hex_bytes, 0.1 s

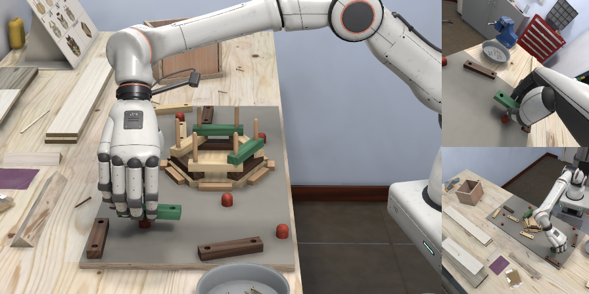R -141 661 1190, 0 100 0, 2 0 -100, 21, tips 22 44 177, 29 87 178, 6 86 177, -18 84 172, -39 85 155. Base. Camera 736, 0 42 91, 100 1 0

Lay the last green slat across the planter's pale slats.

8227387988168018EBF377F37F3800804812804800800800800800800800800800800800800
